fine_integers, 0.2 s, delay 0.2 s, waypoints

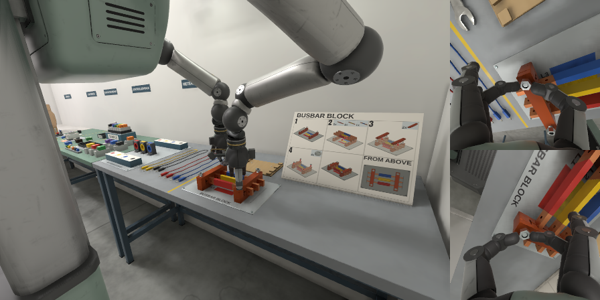R 385 -85 66, 10 7 -99, 80 59 12, 15, tips 0 -18 129, 23 78 145, 0 15 130, -23 82 144. L 523 97 66, 6 10 -99, -50 -86 -12, 15, tips 0 18 128, 23 -81 144, 0 -15 130, -23 -85 143. Base. Camera -135 -450 387, 75 60 -29, 61 -79 -7
38483,-8506,6583,13869,27482,1680,1483,0,-1790,12866,2303,7807,14543,0,1463,13028,-2303,8155,14390,52298,9727,6609,-29212,7827,-498,1514,0,1807,12847,2303,-8140,14413,0,-1477,13036,-2303,-8483,14264,0,0,0

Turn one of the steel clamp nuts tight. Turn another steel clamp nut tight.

38370,-8332,6614,1021,31251,2002,2863,0,-2368,12863,2303,9345,13680,0,2263,13028,-2303,9549,13432,52148,9672,6560,-29751,-5088,215,2954,0,2377,12840,2303,-9871,13241,0,-2277,13036,-2303,-9848,13329,0,-5,-4
